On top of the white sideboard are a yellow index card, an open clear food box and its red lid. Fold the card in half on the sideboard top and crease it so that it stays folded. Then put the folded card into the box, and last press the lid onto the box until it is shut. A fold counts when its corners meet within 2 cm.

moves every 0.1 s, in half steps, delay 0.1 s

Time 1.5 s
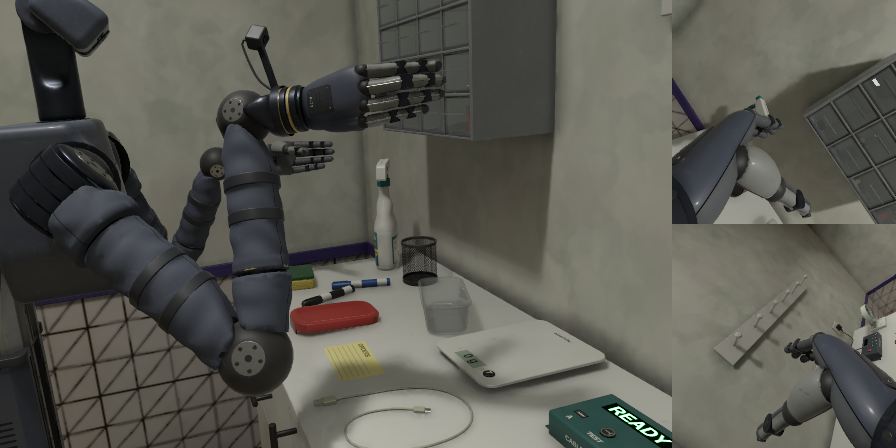C514 R521503436593501537536483408096t515488623i521606624m504606625r487607622l472604602e467582411 L484535563591498458458496409096t515512623i521394624m504394625r487393622l472396602e390603576

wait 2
Ri501500500r500489501l500498501
Ri502500500m501500500r500458494l502476507
Rm502500500r502436467l506446496
Rm502500500r503447447l507438468 L500500500
Ri501500500r502475452l504460454
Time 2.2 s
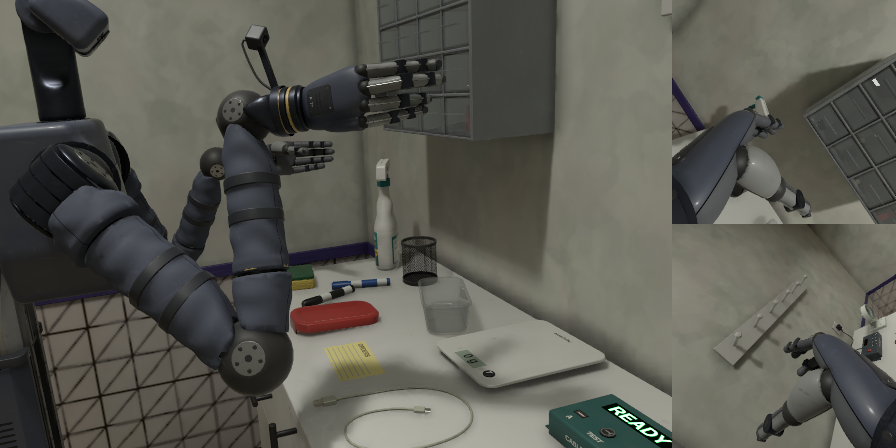C514 R521503436593501537536483408096t515488623i523605624m505606625r488552605l475565607e467582411 L484535563591498458458496409096t515512623i521394624m504394625r487393622l472396602e389603576

hold
Rl501500485
Rr500500498l501500497
R500500502r500500499l501500498
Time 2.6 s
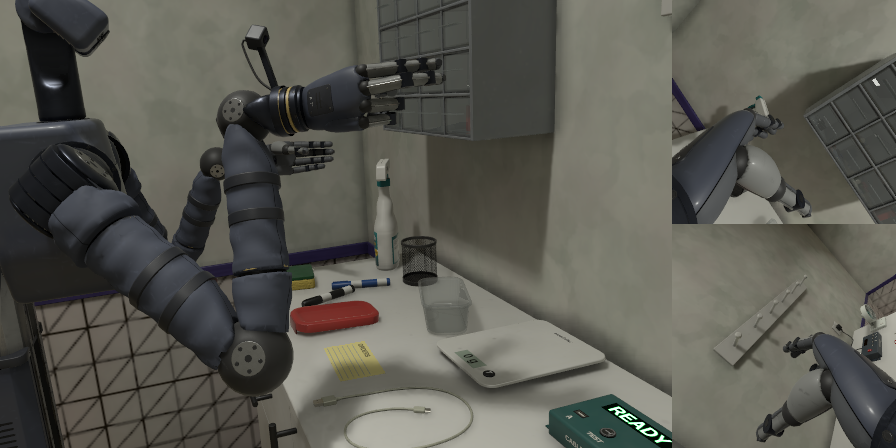C514 R521503436593501537536483408096t515488623i524605624m506606625r490540567l478539563e467582411 L484535563591498458458496409096t515512623i521394624m504394625r487393622l472396602e389603576

R503506507495498503500
R510514512488496508500l500500498
R517524519481492513500l500500498e498502500
R519534528475488518500e498504502
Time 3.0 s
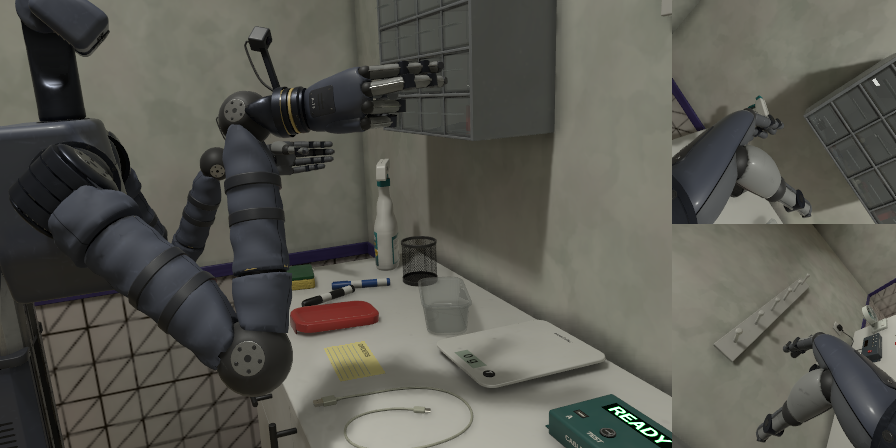C514 R522505438592507539539479410096t515488623i524605624m506606625r490540567l478539561e466582410 L484535563591498458458496409096t515512623i521394624m504394625r487393622l472396602e390603576

R522544536466486522500e496502497
R525554541459482527500e495502495
R525564545454476530500e495502495
R522576549450470532500e493504493
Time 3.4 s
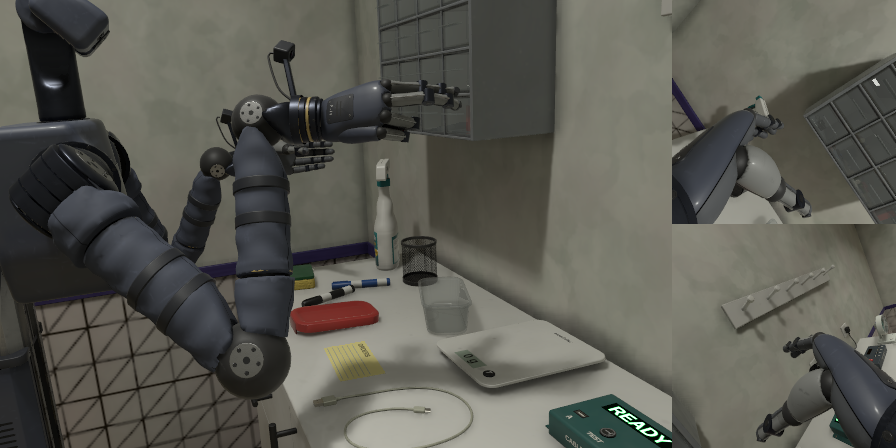C514 R527517446583535544555464425096t515488623i524605624m506606625r490540566l478539560e465583409 L484535563591498458458496409096t515512623i521394624m504394625r487393622l472396602e389603576

R517584552444466531500e493506493
R511590553440460532500e493504493
R503596551440454532500e493504493
R494602548440450530500e492506490
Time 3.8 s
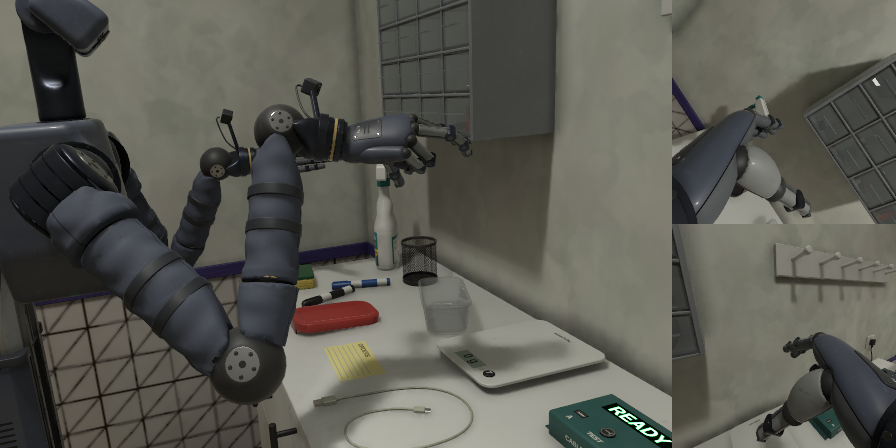C514 R529538458558571540581455463096t515488623i524605624m506606625r490540566l478539560e464584408 L484534563591498458458496409096t515512623i521394624m504394625r487393622l472396602e389603576

R486604544440444528500e492506490
R479600537443436526500e491504492
R472598534445432523500e489504492
R465594528452430520500e490504490
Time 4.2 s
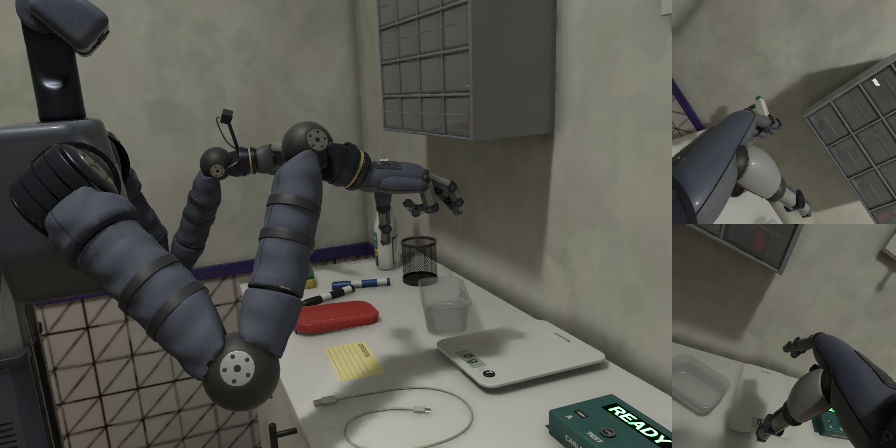C514 R524561466527594520593469522096t515488623i524605624m506606625r490540566l478539560e462585406 L484535563591498458458496409096t515512623i521394624m504394625r487393622l472396602e389603576

R459588523458426519500e492504490
R458580519465426516500e493504493
R458572517473426514500e491504492
R457564513481428513500e491504492
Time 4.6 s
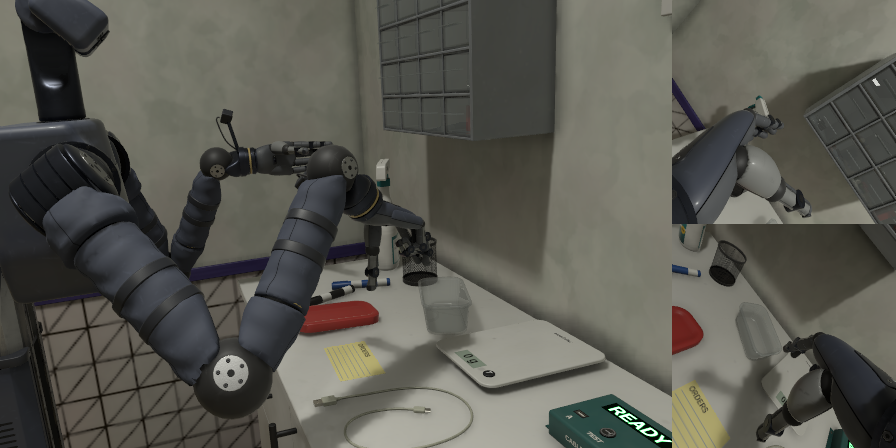C514 R515581471509600499567495574096t515488623i524605624m506606625r490540566l478539560e460586404 L484535563591498458458496409096t515512623i521394624m504394625r487393622l472396602e390603576

R458556509486430510500e491504492
R460548507493434507500
R464540508499442506500
R468534507501448506500
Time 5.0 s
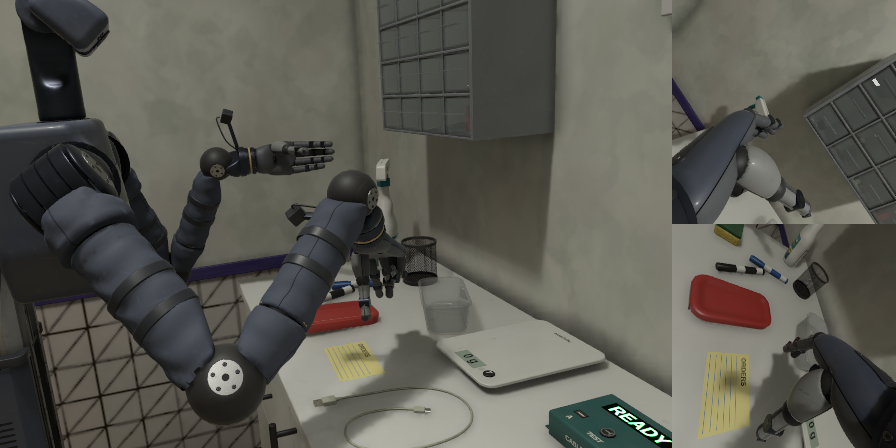C514 R505593472504600493521506598096t515488623i524605624m506606625r490540566l478539560e458587402 L484535563591498458458496409096t515512623i521394624m504394625r487393622l472396602e389603576

R471528505503454505500
R475522506508460503500
R479518504508468503500
R483514503506476503500
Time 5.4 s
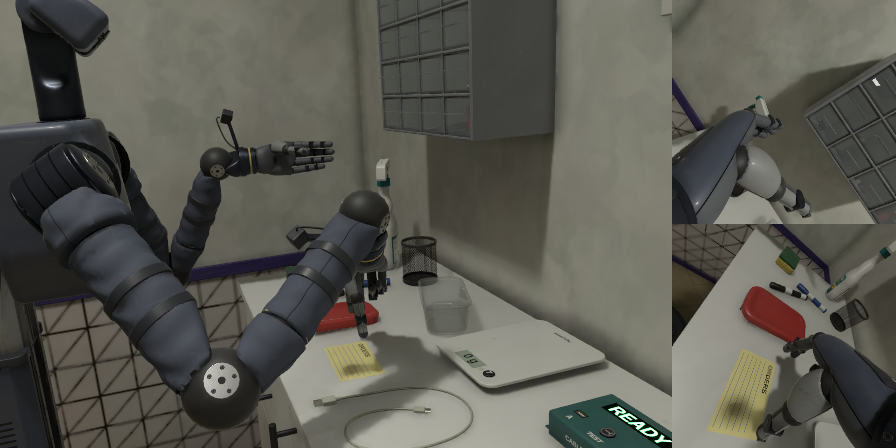C514 R499599474502600498487502599096t515488623i524605624m506606625r490540566l478539560e457587402 L484535563591498458458496409096t515512623i521394624m504394625r487393622l472396602e389603576

R489510502506482501500
R494504501504488501500
hold
R500500500
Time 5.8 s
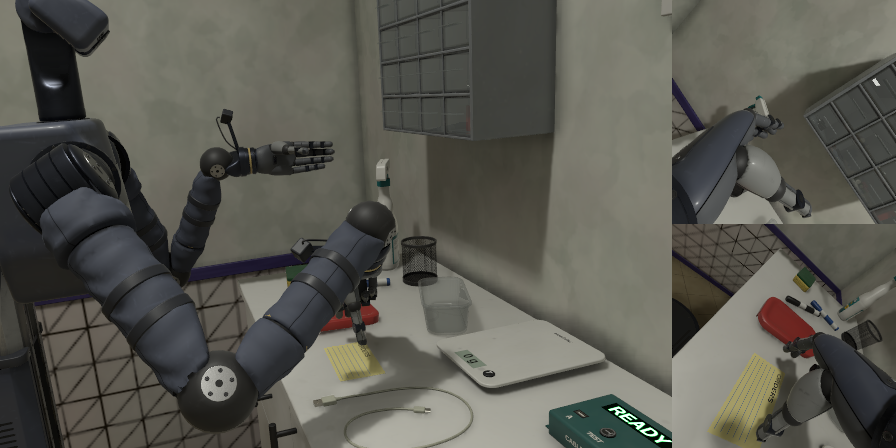C514 R497601474501600502475499597096t515488623i524605624m506606625r490540566l478539560e456588402 L484535563591498458458496409096t515512623i521394624m504394625r487393622l472396602e389603576

hold
hold
R499516496t500502501i500497501m500498500
R496532489500502500500t500510501i500492501m500490500
R496538487t500511501m500488500
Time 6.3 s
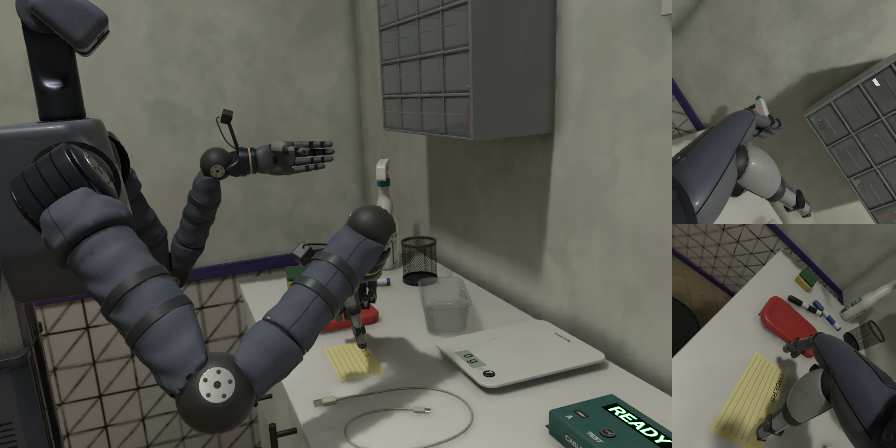C514 R497604473501600502476499597096t515491624i524602625m506603625r490540566l478539560e454589400 L484535563591498458458496409096t515512623i521394624m504394625r487393622l472396602e389603576

R496536489500502498500t500507501i500495500m500490500
R497528493t500504500i500496500
R499518496t500504500i500498500m500499500r500500499l501500499
R500516498t500509501i500496501m500498500r500500498l501500498
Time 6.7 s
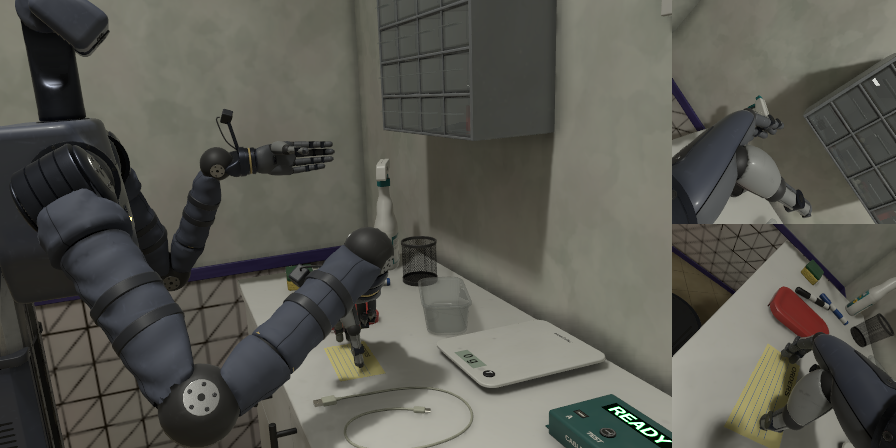C514 R496610471502600502477499597080t515500625i524595625m506594625r490540566l478539560e451590398 L484535563591498458458496409096t515512623i521394624m504394625r487393622l472396602e389603576

R500516500t500502500i500499500r500500499l500500499
R500516500t500498500i500498500m500499500r500500501
R500518500m500501500r500500501l500500501
R500518498500500502500
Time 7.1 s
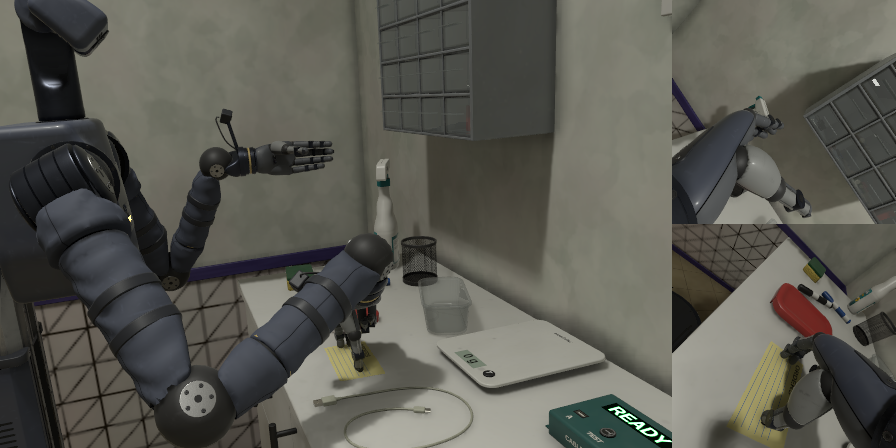C514 R496612472503600501477499597076t515502625i523593626m506592625r490540566l478539559e450591398 L484534563591497458458496409096t515512623i521394624m504394625r487393622l472396602e389603576

Rt500497500
hold
Ri500501500
Rt500501500i500497500m500498501
R501516496t500503500i500498500m500497500
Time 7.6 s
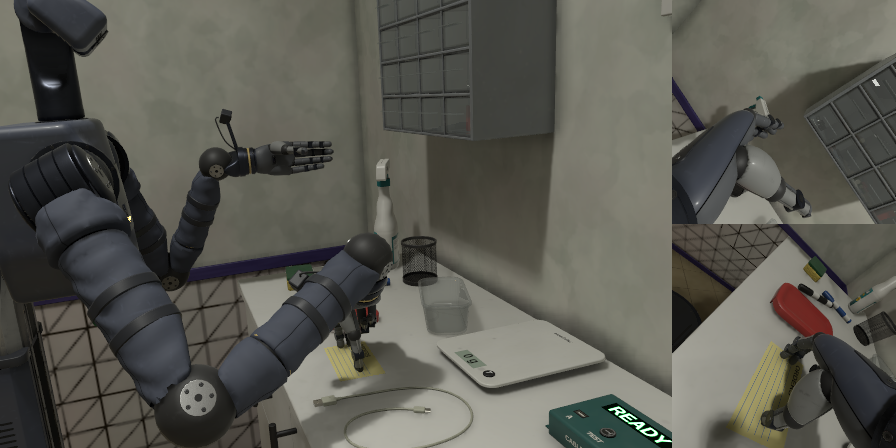C514 R496612472503600501477500597076t515502625i524593626m506592625r490540566l478539560e450591399 L484534563591497458458496409096t515512623i521394624m504394625r487393622l472396602e389603576

R501514496t500509500i500496500m500495500r500500497l501500498
Rt501515500i500493500m500492499
Rt501516500m500492500l501500497
R500514500i500493500m500493500r500500497l501500497
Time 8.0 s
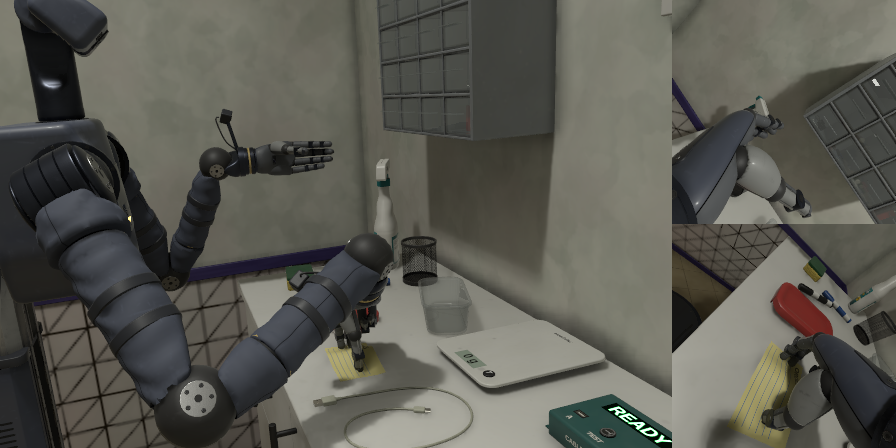C514 R496612471502600501477500597067t515505624i524589625m506585624r490540564l479539558e450591398 L484534562591498458458496409096t515512623i521394624m504394625r487393622l472396602e389603576

Rt500511500
Rt500508500r500500497l500500498
Rt500506500r500500497l500500498
Rt500505500r500501498l500501498
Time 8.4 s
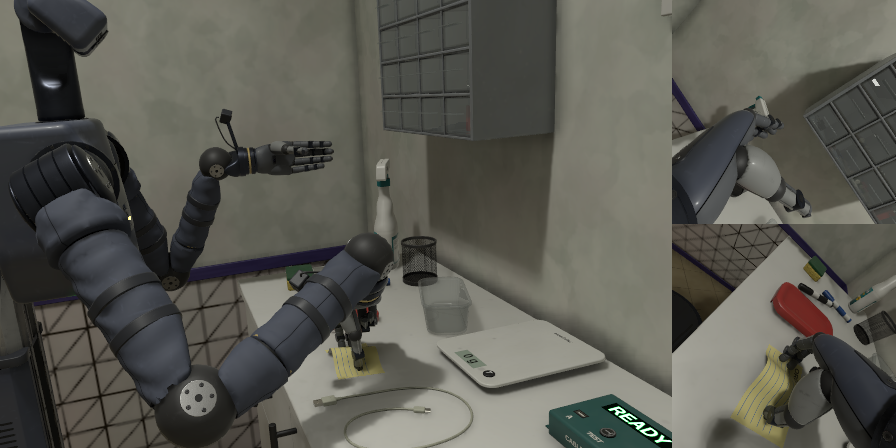C514 R496612471502600501477500597061t515508624i524586625m506582625r490540560l479539555e450591398 L484534563591497458458496409096t515512623i521394624m504394625r487393622l472396602e389603576

Rt500504500r500502499l500501499
Rt500503500i500498500r500501501l500501501
Rm500501500r500501502l500500502
R500512500t500504500i500498500m500500501r500500503l500500503
R500502500t501509500i500495500m500498500r500500501l501500501
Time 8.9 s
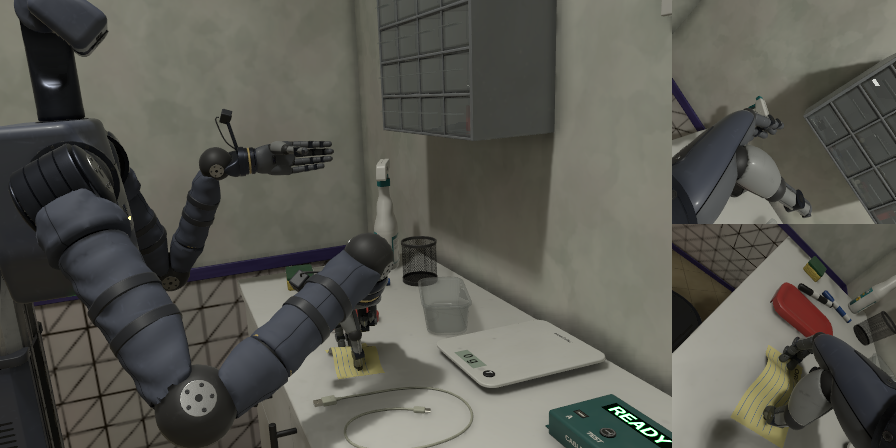C514 R496612471502600501477500597061t515508624i524586625m506582625r490541561l478540555e450591398 L484534563591498458458496409096t515512623i521394624m504394625r487393622l472396602e389603576

R500490500t501510500m500497500r500501498l500501498
R500484500t501510499i500495500m500496499r500500497l501501498
R500482500t500508499i500495500m500495499l500501498
R498486500i500495500m500495500r500501497l500501498
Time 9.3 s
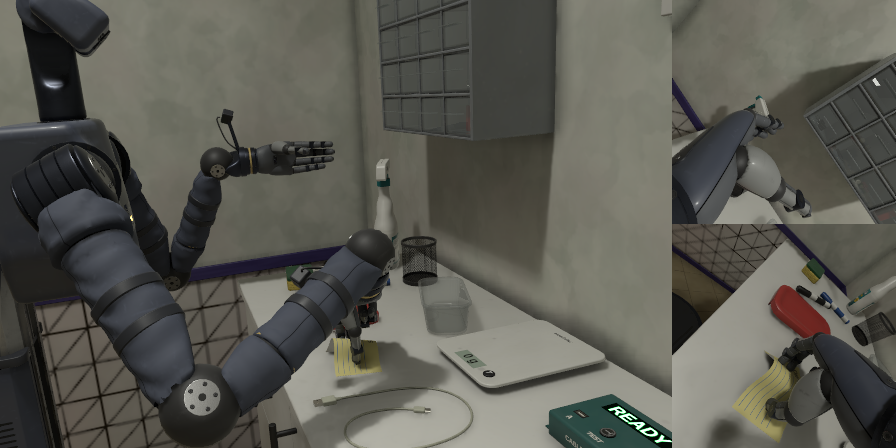C514 R496609471501600501477499597045t516519624i524580625m506578624r490541559l479541554e451590398 L484534563591498458458496409096t515512623i521394624m504394625r487393622l472396602e390603576

R500490500t500505500i500495500m500495500r500501497
Rt500505500i500495500m500496500l500501498
Rt500505500i500496500m500496500r499501498
Ri500496500m500496500l500500499
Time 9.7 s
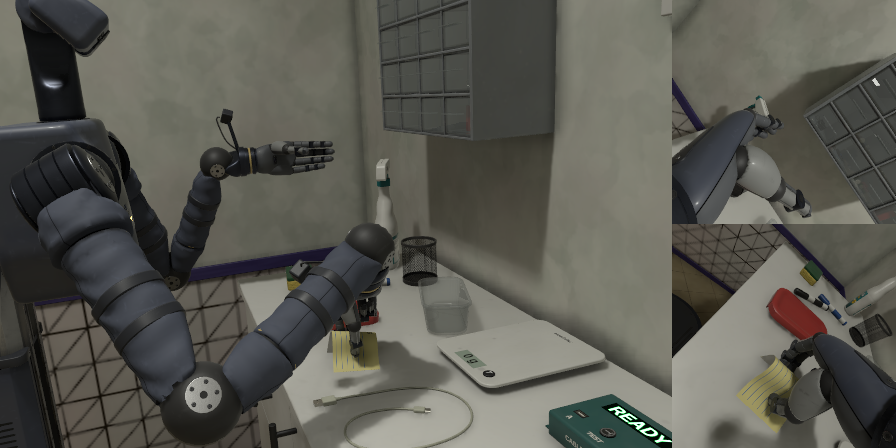C514 R496608471502600501477499597033t516525624i524574625m506572624r490542556l478542552e452590398 L484535563591498458458496409096t515512623i521394624m504394625r487393622l472396602e390603576

Rt500501500r499500500l500499500
Rr500499502l501499502
Ri500499500m500499500r500499503l501498503
Rt500501500i500498500m500498500r500499504l501499503
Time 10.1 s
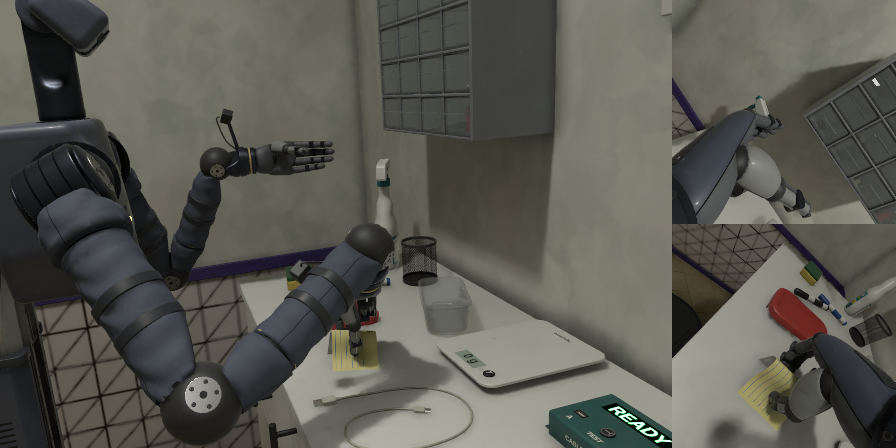C514 R496608471501600501477499597029t516526624i523571625m506569624r490542558l478541553e452590398 L484535563591498458458496409096t515512623i521394624m504394625r487393622l472396602e390603576

R500498500t500505499i500497499m500496499r500500502
R500496500t500506499i500496499r500501499l500500499
R500494500l500501498
R500494500i500498500m500498500r500501497
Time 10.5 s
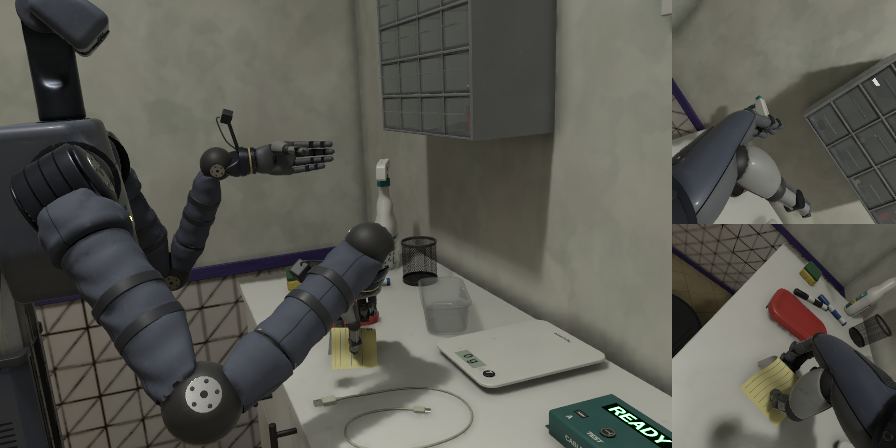C514 R496607471501600501477499597021t516531623i523567624m506566624r490542559l478541553e452589399 L484535563591498458458496409096t515512623i521394624m504394625r487393622l472396602e390603576

Rt500502500i500498500m500498500l500501498
R498496500t500502500r500501498
Rt500502500i500498500m500498500
R500496500t500503500i500498500m500498500
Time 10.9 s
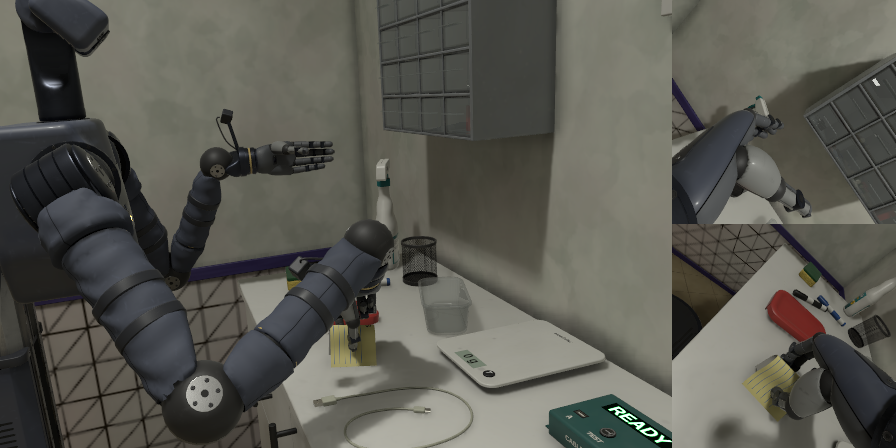C514 R496607471501600501477499597017t516533623i523565624m506564624r490543556l478542552e452589398 L484535563591498458458496409096t515512623i521394624m504394625r487393622l472396602e390603576

Rm500498500
R500498500i500498500m500498500
R500498500t500502499i500498500m500498500
Rt500502499i500498500m500498500
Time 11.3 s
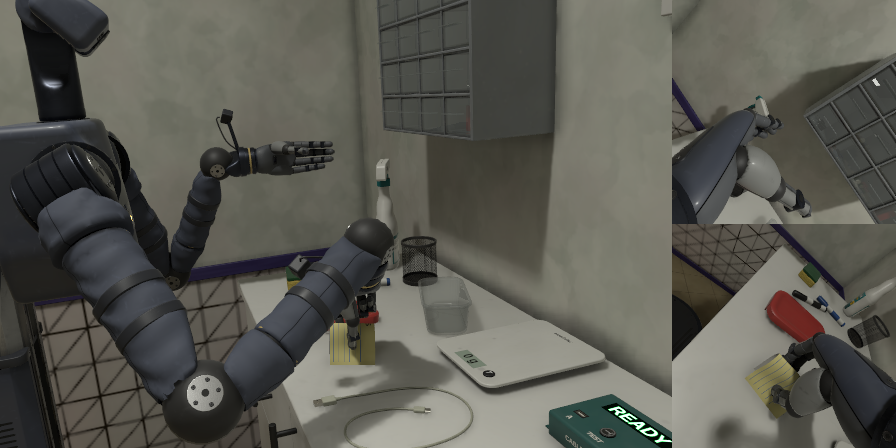C514 R496606471501600501477499597012t516535623i523563624m506561624r490543556l478542551e453589398 L484535563591498458458496409096t515512623i521394624m504394625r487393622l472396602e389603576

Ri500498500m500498500
R500498500t500502500
hold
Ri500499500m500499500
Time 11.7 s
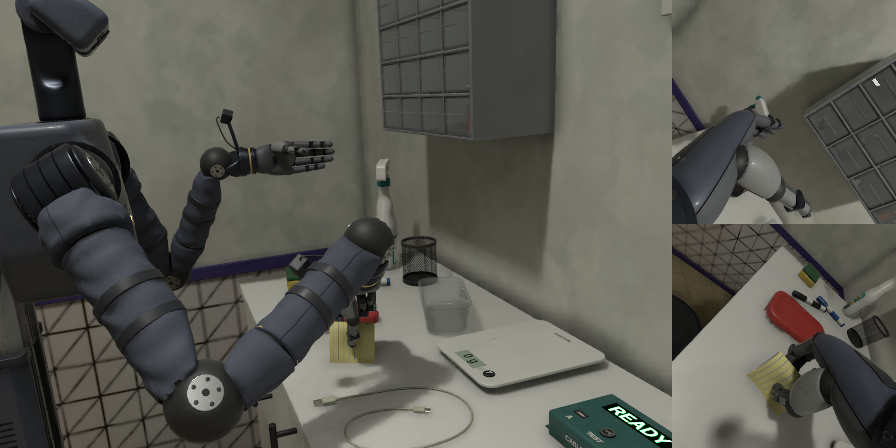C514 R496606471501600501477499597008t516537622i523561624m506560624r490543556l478542551e453589399 L484535563591498458458496409096t515512623i521394624m504394625r487393622l472396602e389603576

Rm500498500
Rt499501500i500498500
Rt499502500
Rm500499500
Rt500502500i500498500m500498500
hold
Rt500502500
Ri500498500m500498500
Rt500502500
